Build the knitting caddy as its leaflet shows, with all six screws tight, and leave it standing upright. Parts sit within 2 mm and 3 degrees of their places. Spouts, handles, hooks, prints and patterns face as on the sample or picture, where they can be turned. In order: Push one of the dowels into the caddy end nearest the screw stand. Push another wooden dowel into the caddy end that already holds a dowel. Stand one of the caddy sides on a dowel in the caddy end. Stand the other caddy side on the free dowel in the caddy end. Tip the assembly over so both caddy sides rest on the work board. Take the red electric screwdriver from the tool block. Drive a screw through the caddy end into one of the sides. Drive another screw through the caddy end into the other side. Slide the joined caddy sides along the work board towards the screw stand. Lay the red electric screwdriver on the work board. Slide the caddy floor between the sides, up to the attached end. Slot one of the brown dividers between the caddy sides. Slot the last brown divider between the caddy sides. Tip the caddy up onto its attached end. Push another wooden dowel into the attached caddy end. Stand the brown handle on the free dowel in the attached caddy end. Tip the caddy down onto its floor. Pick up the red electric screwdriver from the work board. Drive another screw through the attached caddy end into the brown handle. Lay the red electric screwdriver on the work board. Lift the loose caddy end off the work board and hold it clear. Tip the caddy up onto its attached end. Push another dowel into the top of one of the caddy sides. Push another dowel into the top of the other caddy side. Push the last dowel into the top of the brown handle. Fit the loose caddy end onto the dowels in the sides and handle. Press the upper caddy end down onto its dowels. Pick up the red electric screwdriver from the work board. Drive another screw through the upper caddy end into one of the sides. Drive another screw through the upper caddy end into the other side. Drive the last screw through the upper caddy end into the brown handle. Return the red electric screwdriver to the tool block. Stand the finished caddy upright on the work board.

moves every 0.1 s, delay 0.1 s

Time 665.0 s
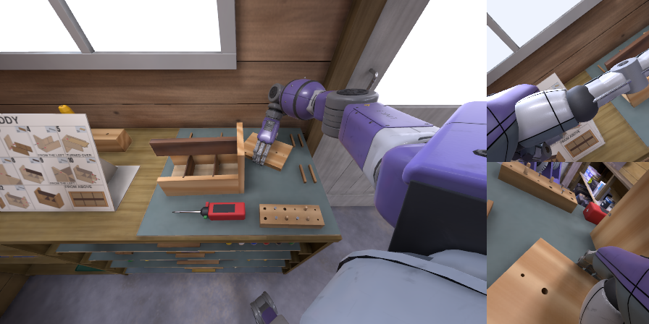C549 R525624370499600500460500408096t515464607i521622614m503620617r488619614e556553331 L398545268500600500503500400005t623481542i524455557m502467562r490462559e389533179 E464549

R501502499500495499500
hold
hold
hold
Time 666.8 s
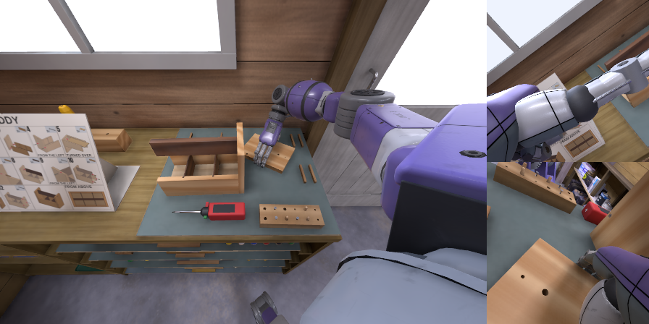C549 R527625367500600501450500413096t513464606i521623613m504621616r488621613e564553329 L398545268500600500503500400005t623481542i524455557m502467562r490462559e389533179 E464549

Ri500506495m500506495r500506495
Rt501500500i500506495m500508493r500509493
Rt501501500
hold
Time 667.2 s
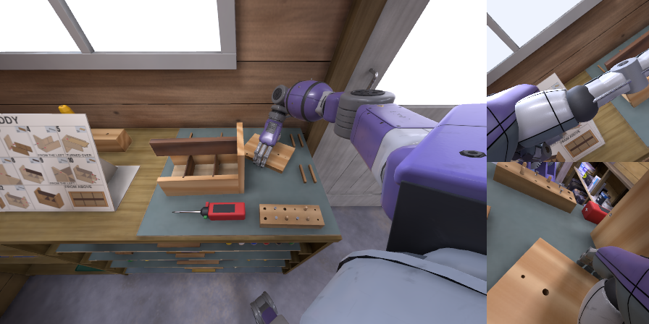C549 R527625367500600501450501413096t514463605i521629608m504628610r488628607e564553329 L398545268500600500503500400005t623481542i524455557m502467562r490462559e389533179 E464549

Rt501501501
Rt502501501
R500500500t502501501
R500498500t502501501
R500495500t502501501
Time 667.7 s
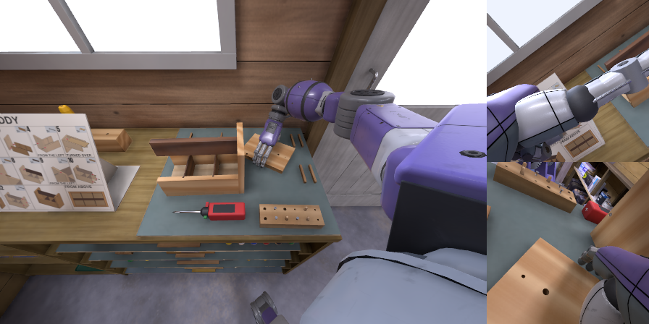C549 R527624367500600500450501413096t515463606i521630607m504630608r488630605e564553329 L398545268500600500503500400005t623481542i524455557m502467562r490462559e389533179 E464549

R500488500
R500483500
R501482500t499500500
R500485499e505490501
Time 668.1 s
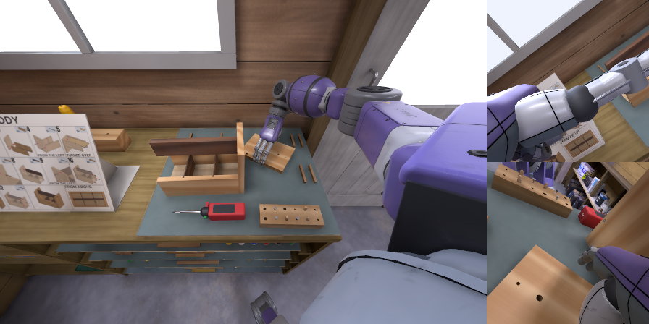C549 R527618367500600500450500413096t516464607i521630607m504630608r488630605e566550329 L398545268500600500503500400005t623481542i524455557m502467562r490462559e389533179 E464549

R500491500
hold
hold
hold
B500500497
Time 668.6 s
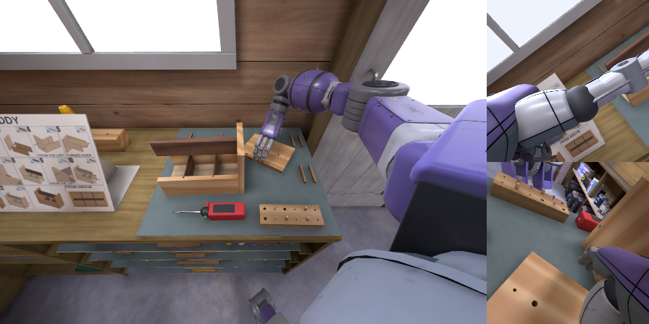C549 R527616367500600500450500413096t515464607i521630607m504630608r488631605e567549329 L398545268500600500503500400005t623481542i524455557m502467562r490462559e389533179 E464549

B499498488
B498495475
B497493462
B497491450
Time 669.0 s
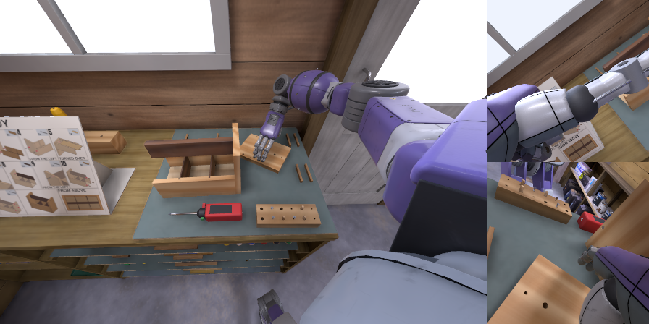C549 R527616367500600500450500413096t515464607i521630607m504630608r488631605e570549328 L398545268500600500503500400005t623481542i524455557m502467562r490462559e389533181 E464549

B496489440
B495488433
B494487428
B494487425
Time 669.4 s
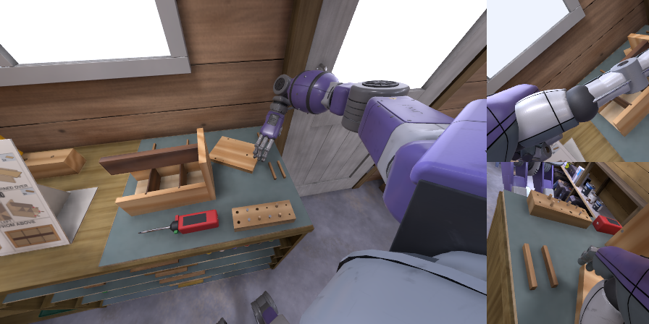C549 R527616367500600500450500413096t515464607i521630607m504630608r488631605e571549327 L398545268500600500502500400005t623481542i524455557m502467562r490462559e389533183 E464549

B494487424
B495487425
B495487429
B495489438
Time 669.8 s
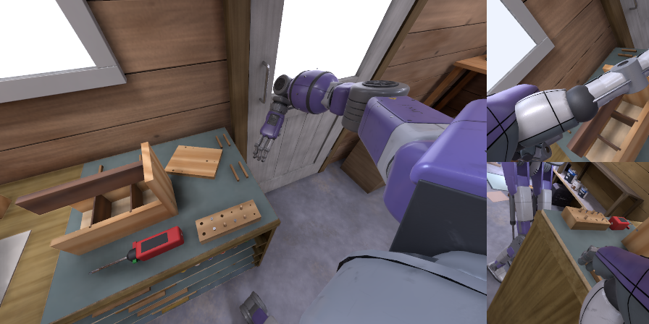C549 R527616367500600500450500413096t515464607i521630607m504630608r488631605e570549328 L398545268500600500503500400005t623481542i524455557m502467562r490462559e389533182 E464549

B496490445
B497492455
B498494467
B499497481
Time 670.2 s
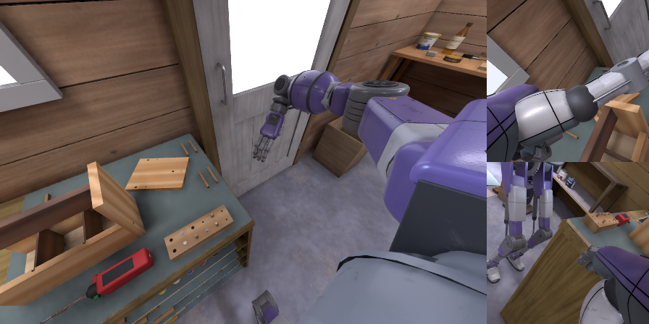C549 R527616367500600500450500413096t515464607i521630607m504630608r488631605e568549328 L398545268500600500503500400005t623481542i524455557m502467562r490462559e389533180 E464549

hold
hold
hold
R500500500
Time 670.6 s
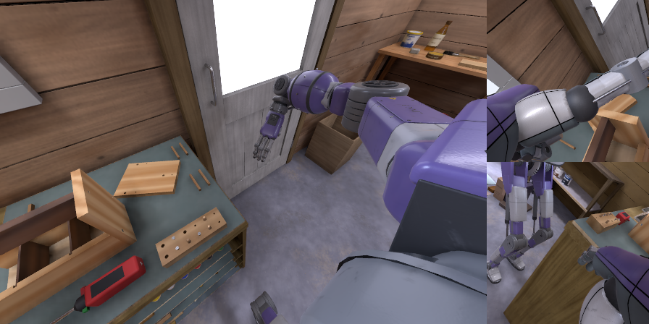C549 R527616367500600500450500413096t515464607i521630607m504630608r488631605e567549329 L398545268500600500503500400005t623481542i524455557m502467562r490462559e389533179 E464549

hold
hold
hold
E504500
E523500
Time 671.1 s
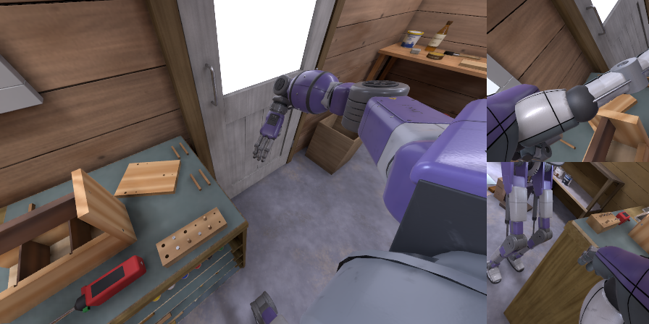C549 R527616367500600500450500413096t515464607i521630607m504630608r488631605e567549329 L398545268500600500502500400005t623481542i524455557m502467562r490462559e389533179 E464549

E555500
E588500
E610500
E612500
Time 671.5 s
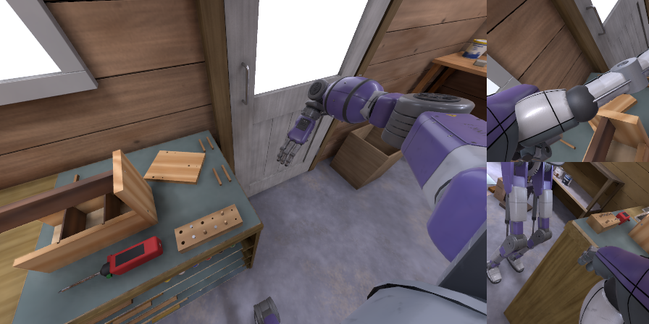C549 R567616353500600500426500432096t515464607i521630607m504630608r488631605e593549304 L414545297500600500472500404005t623481542i524455557m502467562r490462559e379533215 E481549

E594500
E561500
hold
hold
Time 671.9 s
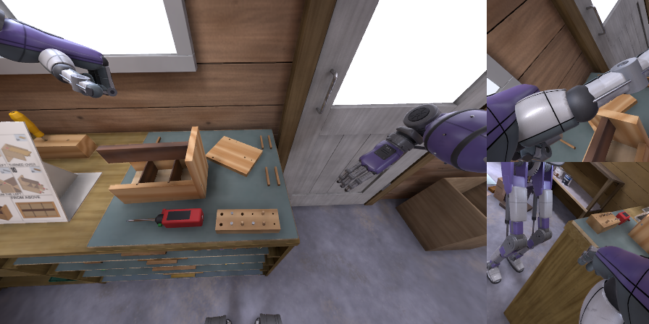C549 R602616326500600500409500460096t515464607i521630607m504630608r488631605e612549271 L440545321500600500443500418005t623481542i524455557m502467562r490462559e380533255 E500549

hold
hold
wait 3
Lt498506511i499507508m500500504
Lt483519539i497509534m501498523r500500501
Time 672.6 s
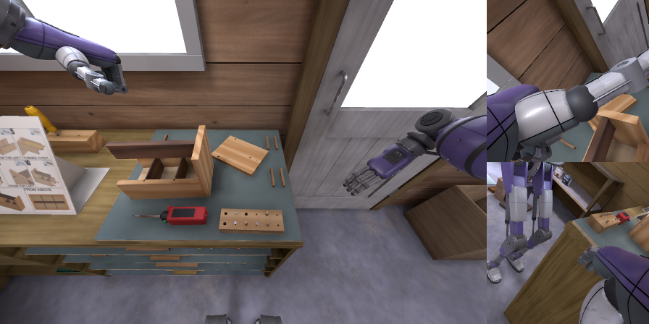C549 R603616324500600500408500461096t515464607i521630607m504630608r488631605e612549269 L441545322500600500442500419005t623483544i524457559m502467563r490462559e380533257 E501549

Lt458527561i497487561m504472554r500500502
Lt429525564i500442560m505446557r500499505
Lt413513544i503432533m504435539
Li503452506m500457512r500498504
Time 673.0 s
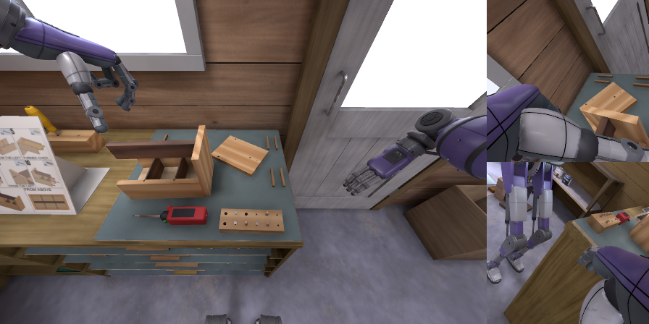C549 R603616324500600500408500461096t515464607i521630607m504630608r488631605e612549269 L441545322500600500442500419081t555514617i522414629m507421625r490461563e380533257 E501549

Li502480495m499473500r500498503
Lm499487499
Lt492500500
hold
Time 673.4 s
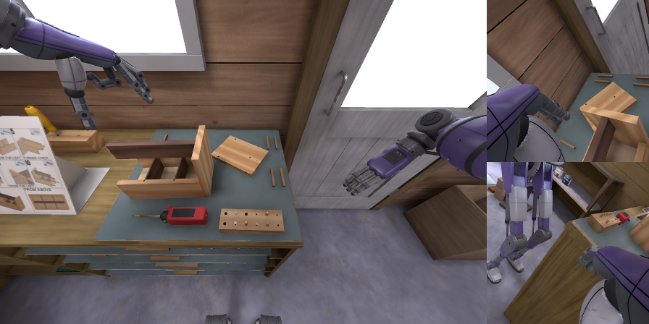C549 R603616324500600500408500461096t515464607i521630607m504630608r488631605e612549269 L441545322500600500442500419096t520513623i524398626m506394625r490459566e380533257 E501549

hold
hold
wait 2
R496500501500503500500
R492499503500506500500
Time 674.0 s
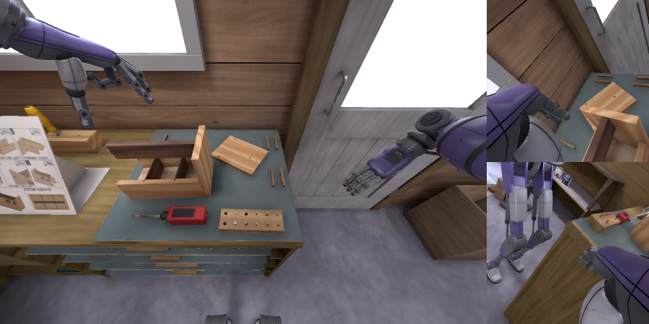C549 R603616324500600500408500461096t515464607i521630607m504630608r488631605e612549269 L441545322500600500442500419096t515512623i524398626m506394625r490459566e380533257 E501549

R486499506500511500500
R480498508500515500500
R476498509500518500500
R475498509500518501500
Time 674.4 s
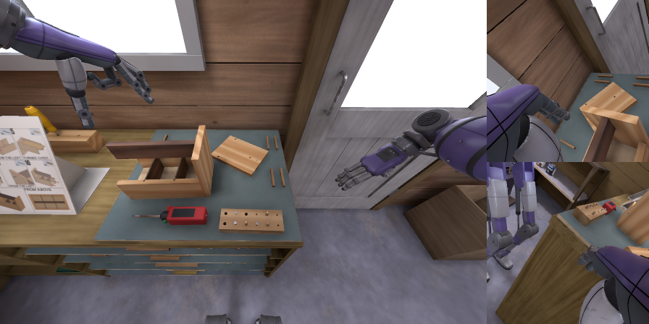C549 R596616327501600500402501479096t515464607i521630607m504630608r488631605e614548266 L441545322500600500442500419096t515512623i524398626m506394625r490459566e380533257 E501549

R475498509500518501500
R476498510501519500500
R475498510501519500500
R475498510500519501500
